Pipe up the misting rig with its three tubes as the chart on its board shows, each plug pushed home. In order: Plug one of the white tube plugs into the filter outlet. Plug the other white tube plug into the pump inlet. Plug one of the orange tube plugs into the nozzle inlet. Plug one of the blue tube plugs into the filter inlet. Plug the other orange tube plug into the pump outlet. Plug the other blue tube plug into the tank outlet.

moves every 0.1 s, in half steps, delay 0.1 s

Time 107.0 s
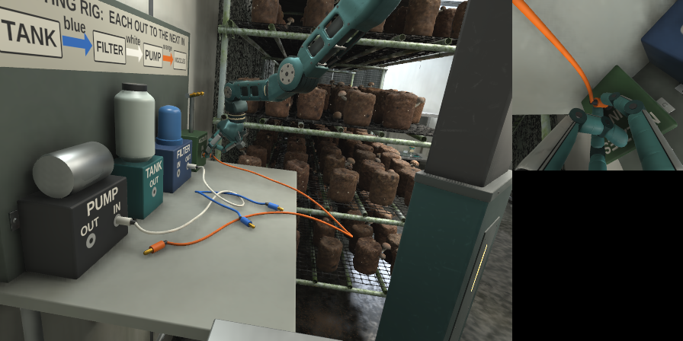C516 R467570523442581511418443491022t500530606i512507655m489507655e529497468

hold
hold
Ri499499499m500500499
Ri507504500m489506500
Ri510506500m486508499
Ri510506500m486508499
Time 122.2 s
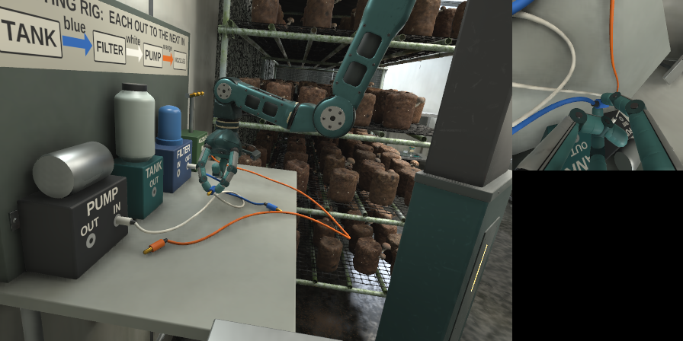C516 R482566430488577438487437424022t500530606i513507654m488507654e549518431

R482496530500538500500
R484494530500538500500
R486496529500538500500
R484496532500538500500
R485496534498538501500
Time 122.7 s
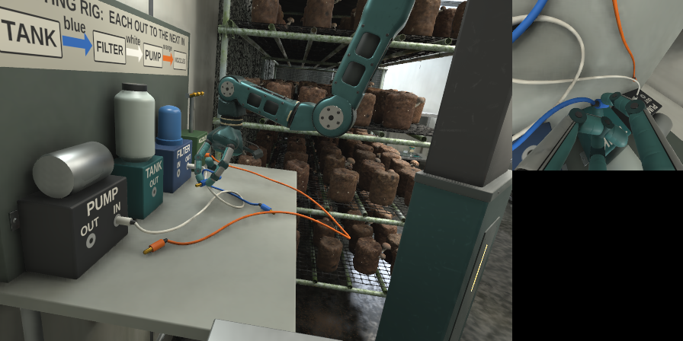C516 R477565438468577445462436433022t500530606i513507654m488507654e549518433

R485494536498538501500
R487496535500538500500
R487496535500538500500
R489496534500536500500
R490496536500536500500
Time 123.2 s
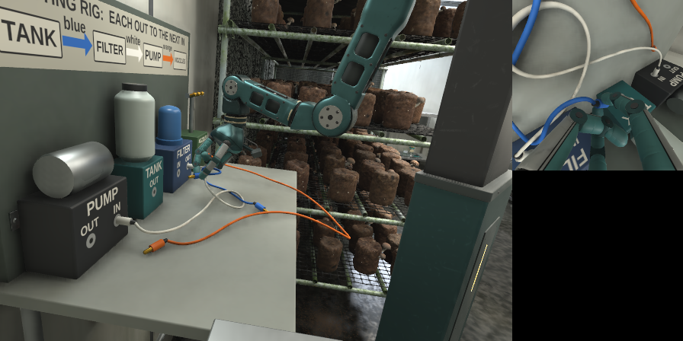C516 R473564447451577458442436450022t500530606i513508655m488507654e550518434

R492498536500538500500
R494500535500538500500
R495500533500538500500
R495500533500538500500
R495500533500538500500
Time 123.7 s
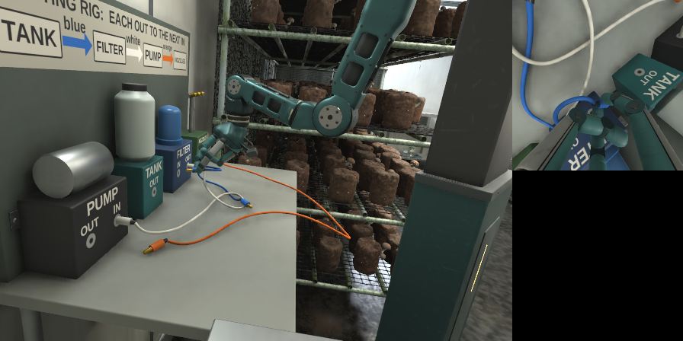C516 R471563457440577477428436472022t500530606i513508655m488507654e550518434

R497500532500538500500
R497500532501536502500
R498500530501532502500
R497500526500528500500
R499500519500522500500
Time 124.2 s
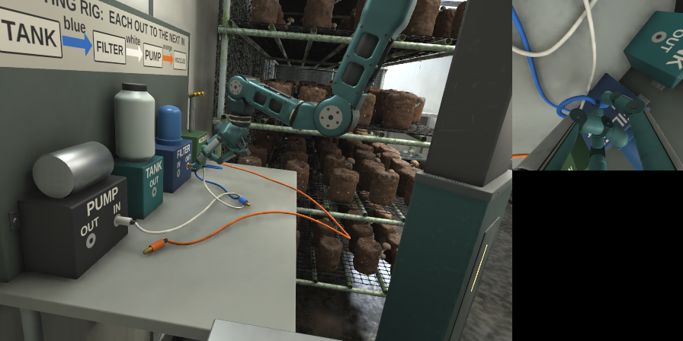C516 R470563465435576497424435496022t500530606i513508655m489507654e551518435

R500500513500516500500
R500500506500508500500
hold
hold
hold
R496510495
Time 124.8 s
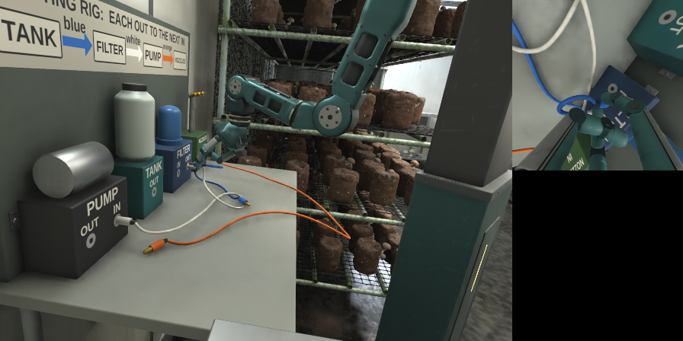C516 R470563468436576503424435504022t500530606i513508655m489507654e550518435

R495522489501498502500
R492528486501496502500
R490524486499496502500
R486520489499496502500
R483516492
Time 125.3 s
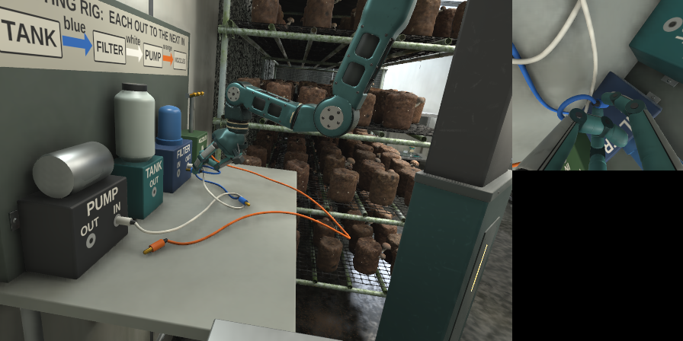C516 R468568465435576501424435502022t500530606i513508655m489507654e551518434

R482510497501498502500
R484504501501498502500
R486502502
R488500501
R490500501
